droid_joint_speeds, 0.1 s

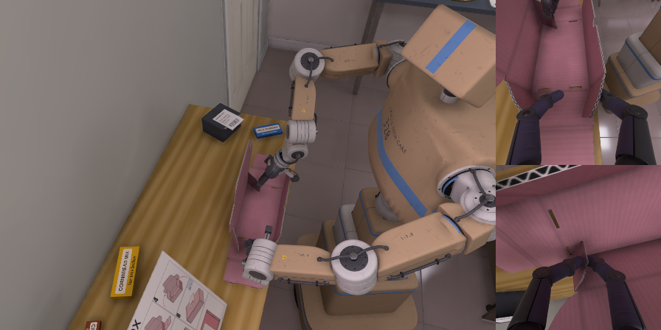R joints 94 -2 -120 89 -66 -24 123, 460 -106 41, 46 -10 -88, 48 86 15, 0, tips 0 1 140, 0 12 147. L joints 77 20 -92 43 -67 38 98, 459 140 51, -15 -66 -73, -96 27 -5, 50, tips 0 36 146, 0 -31 147. Torso joints 505. Base. Camera 545 668 1067, -4 -64 -77, -100 5 1

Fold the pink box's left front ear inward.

[-0.01, 0.00, 0.00, -0.02, 0.01, 0.00, -0.01, 1.00, 0.000, 0.000, 0.000, 0.000, 0.000, 0.000, 0.35, -0.41, -0.64, -0.14, -0.09, 0.10, -0.34, 0.65, 0.000, 0.000, 0.000, 0.000, 0.012, 0.000, 0.000, 0.000, 0.000, 0.00]
